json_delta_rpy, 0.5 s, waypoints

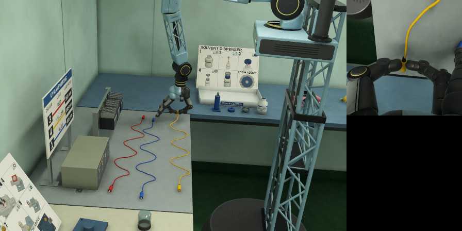R 515 -194 39, 3 -11 -99, 97 22 1, 5, tips 0 -17 157, 30 111 168, 0 12 159, -30 99 175. Camera 288 1747 898, 12 -91 -41, -99 -15 6

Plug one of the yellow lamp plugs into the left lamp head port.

{"arm": {"position": {"x": 39.8, "y": 68.3, "z": 30.2}, "rotation": {"roll": 11.6, "pitch": -2.8, "yaw": 16.5}, "grip": 0.00, "thumb": {"thumb_x": 0.0, "thumb_y": 16.8, "thumb_z": -10.8}, "index": {"index_x": 0.0, "index_y": -13.9, "index_z": 7.8}, "middle": {"middle_x": 0.0, "middle_y": -26.0, "middle_z": -17.9}, "ring": {"ring_x": 0.0, "ring_y": -5.1, "ring_z": 1.8}}}
